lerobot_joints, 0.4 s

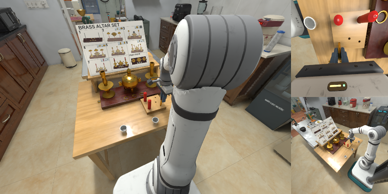R joints 26 4 121 0 55 -114, 407 -170 75, 0 0 -100, 100 -3 0, 9. Torso joints 273. Base. Head -23 43. Camera 0 118 550, 67 -29 -68, -39 -92 0
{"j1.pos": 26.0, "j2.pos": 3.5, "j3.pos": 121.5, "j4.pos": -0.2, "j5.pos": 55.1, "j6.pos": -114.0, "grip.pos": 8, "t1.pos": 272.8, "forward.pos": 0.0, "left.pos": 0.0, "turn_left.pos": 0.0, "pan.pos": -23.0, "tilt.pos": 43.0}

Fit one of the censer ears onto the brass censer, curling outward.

{"j1.pos": 26.0, "j2.pos": 3.2, "j3.pos": 120.8, "j4.pos": -0.2, "j5.pos": 56.1, "j6.pos": -114.1, "grip.pos": 0, "t1.pos": 272.8, "forward.pos": 0.0, "left.pos": 0.0, "turn_left.pos": 0.0, "pan.pos": -23.0, "tilt.pos": 43.0}
